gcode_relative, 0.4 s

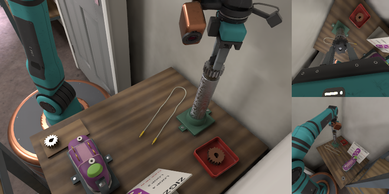R 630 304 1031, 0 0 -100, 64 -77 0, 38. Camera 803 -137 1373, -46 46 -76, 69 72 2

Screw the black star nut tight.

G91 G1 X0.1 Y0.1 Z-0.4 A0.0 B0.1 C0.3 S52.9
